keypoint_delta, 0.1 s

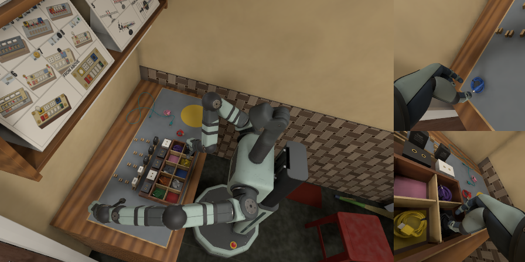R 75 1171 702, -2 100 0, -47 -1 88, 12, tips 14 23 104, 13 57 105, 6 38 53, -8 36 47. L -337 1138 322, 1 100 1, 86 0 -52, 16, tips 12 -19 105, 13 -59 105, 5 -37 62, -8 -34 55. Base. Camera 1224, 8 81 58, 99 -10 0

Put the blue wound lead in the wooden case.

R499468502503501497497501505t499499500i500500500m499500505r500498505 L497501500499500500499500500t500500500i500500500m500500500r500500499 B500500500
